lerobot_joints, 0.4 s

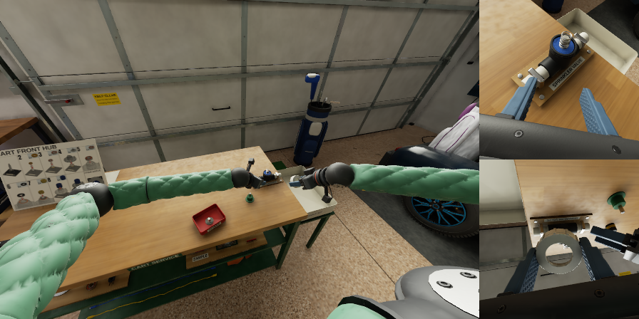R joints 46 91 -70 136 -138 37 -133, 584 -411 156, 64 25 -73, -34 94 3, 55. L joints 68 16 -94 104 31 -48 -129, 701 -268 86, 44 -62 -65, -81 -58 0, 60. Torso joints 728. Head -14 38. Camera 145 -27 699, 76 -19 -62, -24 -97 0
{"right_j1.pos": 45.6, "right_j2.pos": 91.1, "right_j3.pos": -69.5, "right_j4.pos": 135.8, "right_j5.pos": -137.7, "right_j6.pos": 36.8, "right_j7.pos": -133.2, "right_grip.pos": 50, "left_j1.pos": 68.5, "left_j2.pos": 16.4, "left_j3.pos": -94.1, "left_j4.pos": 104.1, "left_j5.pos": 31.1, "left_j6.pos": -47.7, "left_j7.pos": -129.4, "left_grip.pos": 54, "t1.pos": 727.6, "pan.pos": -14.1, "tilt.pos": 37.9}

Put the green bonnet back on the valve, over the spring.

{"right_j1.pos": 45.6, "right_j2.pos": 91.1, "right_j3.pos": -69.5, "right_j4.pos": 135.7, "right_j5.pos": -137.5, "right_j6.pos": 36.7, "right_j7.pos": -133.3, "right_grip.pos": 40, "left_j1.pos": 65.6, "left_j2.pos": 22.7, "left_j3.pos": -94.1, "left_j4.pos": 112.9, "left_j5.pos": 26.3, "left_j6.pos": -50.7, "left_j7.pos": -126.8, "left_grip.pos": 54, "t1.pos": 727.3, "pan.pos": -14.1, "tilt.pos": 37.9}
